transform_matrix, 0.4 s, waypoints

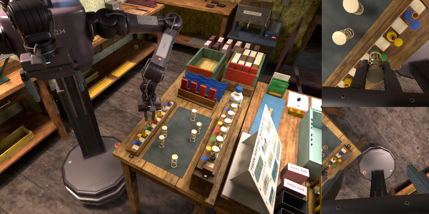R 443 -12 495, 0 0 -100, 0 -100 0, 110. L 304 322 112, 0 0 -100, -31 -95 0, 26. Base. Camera 986 46 864, -66 33 -68, 43 90 2
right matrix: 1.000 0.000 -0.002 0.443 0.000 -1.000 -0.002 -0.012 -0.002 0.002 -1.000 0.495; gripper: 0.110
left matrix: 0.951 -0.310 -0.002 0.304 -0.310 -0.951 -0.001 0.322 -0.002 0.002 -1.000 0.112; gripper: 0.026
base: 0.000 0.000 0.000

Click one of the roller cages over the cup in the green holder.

right matrix: 1.000 0.000 -0.003 0.443 0.000 -1.000 -0.003 -0.011 -0.003 0.003 -1.000 0.495
left matrix: 0.951 -0.310 -0.002 0.305 -0.310 -0.951 -0.002 0.323 -0.001 0.003 -1.000 0.085; gripper: 0.017
